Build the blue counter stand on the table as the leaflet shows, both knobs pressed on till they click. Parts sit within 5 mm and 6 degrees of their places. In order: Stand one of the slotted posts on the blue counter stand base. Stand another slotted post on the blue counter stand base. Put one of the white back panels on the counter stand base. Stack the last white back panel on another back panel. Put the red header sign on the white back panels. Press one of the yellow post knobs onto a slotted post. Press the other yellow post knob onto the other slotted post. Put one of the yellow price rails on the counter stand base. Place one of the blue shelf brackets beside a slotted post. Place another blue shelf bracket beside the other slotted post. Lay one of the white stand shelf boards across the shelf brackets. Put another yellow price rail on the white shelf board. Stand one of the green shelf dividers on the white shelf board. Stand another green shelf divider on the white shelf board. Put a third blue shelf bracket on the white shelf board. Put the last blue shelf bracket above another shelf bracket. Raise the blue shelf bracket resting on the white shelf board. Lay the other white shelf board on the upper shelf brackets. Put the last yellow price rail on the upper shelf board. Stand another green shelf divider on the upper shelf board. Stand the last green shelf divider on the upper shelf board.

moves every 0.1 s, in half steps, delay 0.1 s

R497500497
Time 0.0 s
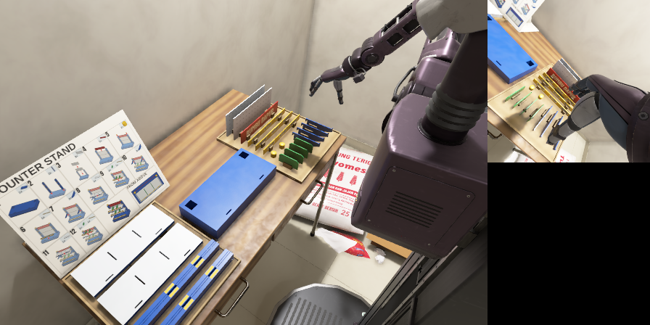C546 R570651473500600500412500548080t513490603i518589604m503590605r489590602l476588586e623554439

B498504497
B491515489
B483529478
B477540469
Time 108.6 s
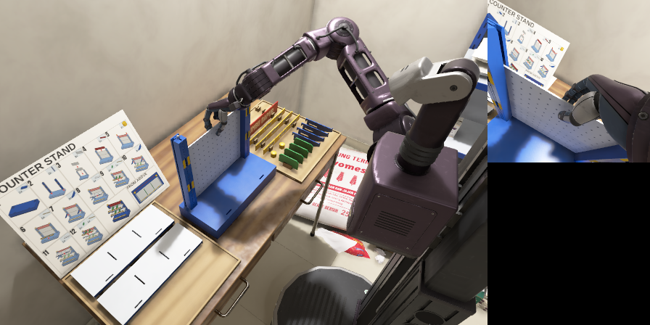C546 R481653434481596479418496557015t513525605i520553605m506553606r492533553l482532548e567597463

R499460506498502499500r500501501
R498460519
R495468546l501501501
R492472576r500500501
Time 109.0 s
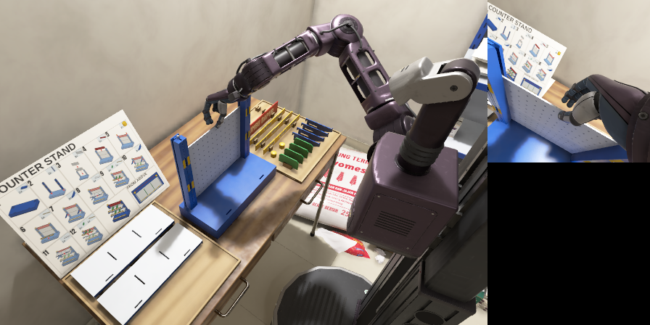C546 R481646436481596478418497558014t513525605i520553605m505552605r492533554l482532549e569595462

R496482597e527516519
R502492606501502498500
R511504606
R521518604501502498500
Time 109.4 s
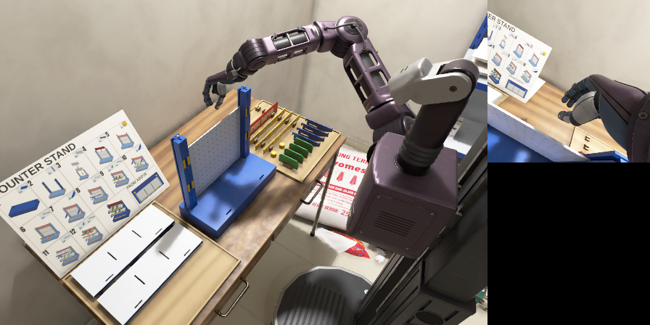C546 R480642454481596478419497558014t513525605i520553605m505552605r492533555l483533550e574598466

R534534599501502498500
R546544589501504498500e545534527
R552554578e550534525
R556560569499502497500e552546526
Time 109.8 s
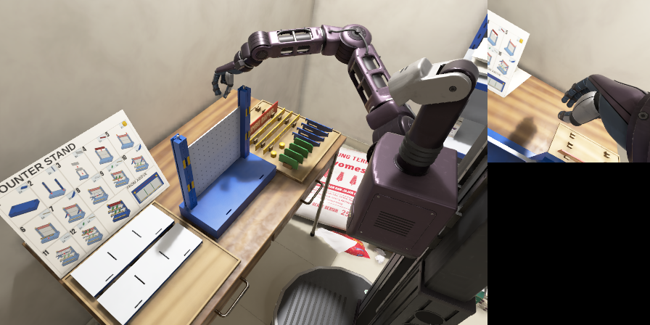C546 R486648475482596478420499559014t513525605i520553605m505552605r492533555l483533550e581606472

R561566565499502497500e555556525
R562568561501504498500
R562572557
R560572556500502500500
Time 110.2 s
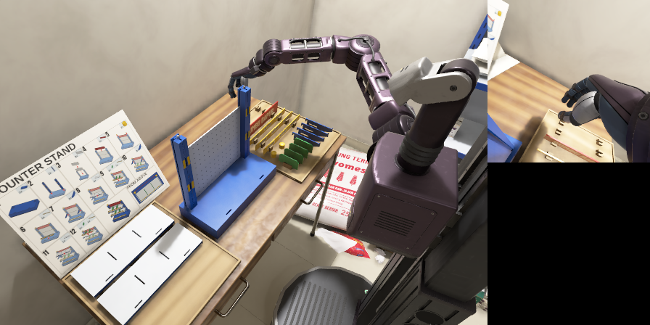C546 R499662489483596478421500561014t513525605i520553605m505552605r492533555l483533550e592615477

R560574556498502499500
R560574558499502497500
R556572556
R553570557
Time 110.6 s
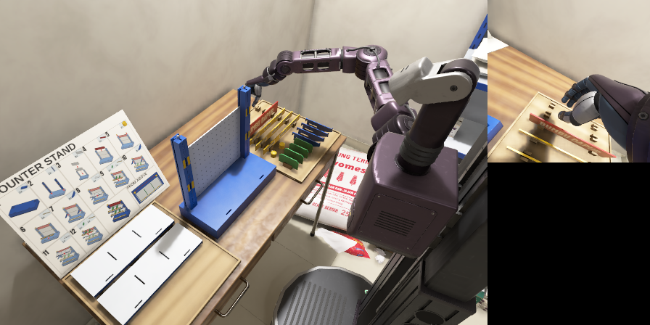C546 R509675499483596478421501562014t513525605i520553605m505552605r492533555l483533550e601624478

R541558549500502500500
R530544535
R517530521
R507520508
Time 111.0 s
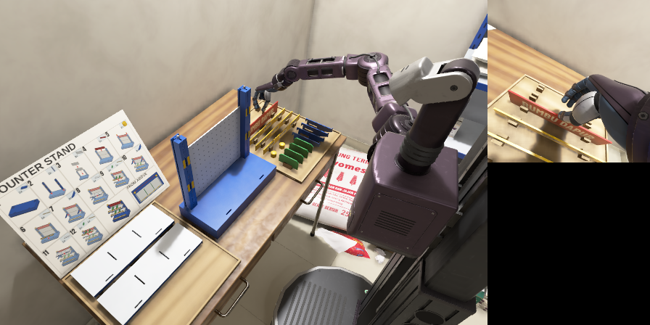C546 R520689511484596477422502563014t513525605i520553605m505552605r492533555l483533550e604629479

R500514500
R500508496
R500504496
hold
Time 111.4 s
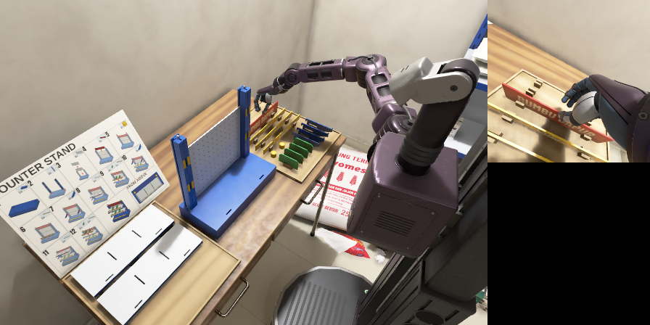C546 R521693513484596477422501563014t513525605i520553605m505552605r492533555l483533550e603631479

hold
hold
R499516497
R499532497
